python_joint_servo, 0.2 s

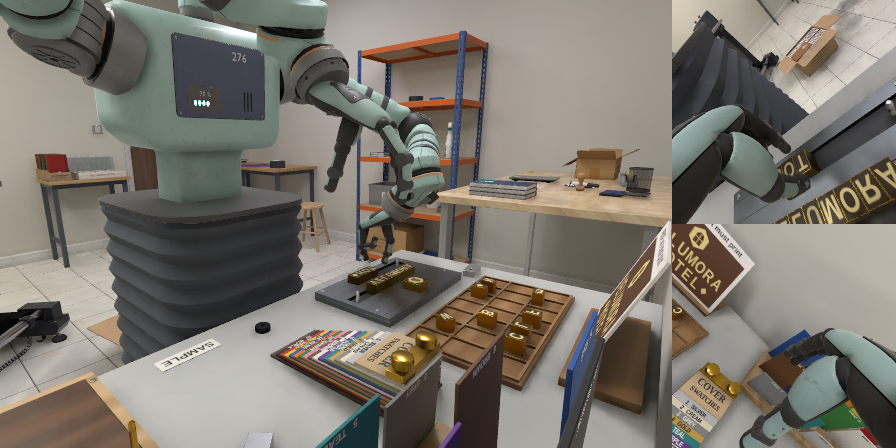R joints 100 52 -97 118 -147 82 -104, 467 -86 250, 0 0 -100, 100 0 0, 81, tips 13 -10 103, 18 89 104, 3 90 105. L joints 46 54 -69 107 130 -110 -76, 279 209 59, 0 3 -100, 99 15 0, 18, tips 13 -19 104, 13 -60 105, 6 -37 58. Torso joints 322. Base. Camera 713 -421 303, -64 74 -22, 76 65 0
right.servo_j([1.750, 0.900, -1.687, 2.068, -2.571, 1.425, -1.818])
right.gripper.move(0.081)
right.move_thumb(0.013, -0.010, 0.103)
right.move_index(0.018, 0.089, 0.104)
right.move_middle(0.003, 0.090, 0.105)
left.servo_j([0.808, 0.936, -1.198, 1.870, 2.277, -1.927, -1.333])
left.gripper.move(0.018)
left.move_thumb(0.013, -0.019, 0.104)
left.move_index(0.013, -0.060, 0.105)
left.move_middle(0.006, -0.037, 0.058)
torso.move(0.322)
base.move(0.000, 0.000, 0.000)

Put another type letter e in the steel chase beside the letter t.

left.servo_j([0.779, 0.993, -1.129, 1.826, 2.293, -1.795, -1.253])
left.move_middle(0.006, -0.036, 0.062)
